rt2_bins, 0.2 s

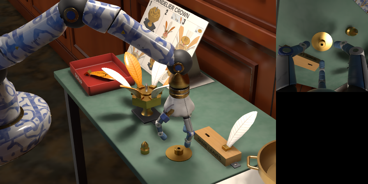R 544 -310 869, 0 -1 -100, -4 100 -1, 74, tips 0 -45 147, 38 22 146, -39 22 147. Base. Camera -54 -1323 1694, 36 79 -49, 90 -44 -4

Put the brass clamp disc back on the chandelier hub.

0 128 128 118 128 128 128 145 128 135 128 122 125 128 134 125 128 128 128 128
